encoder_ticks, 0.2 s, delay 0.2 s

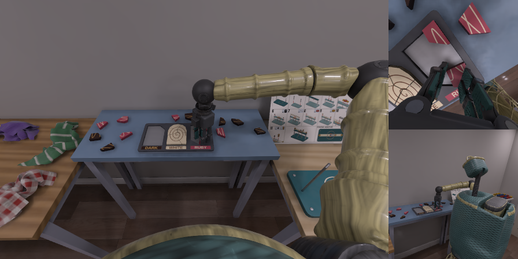R joints 107 54 71 125 -85 -80 138, 601 -197 39, 0 0 -100, -93 -36 0, 35. Torso joints 573. Head -16 44. Camera 129 -24 565, 69 -20 -69, -28 -96 0
3271,2663,2853,3467,1085,1134,3614,35,573,1865,2545

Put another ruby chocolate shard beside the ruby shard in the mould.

3271,2663,2853,3466,1085,1134,3613,50,573,1865,2545
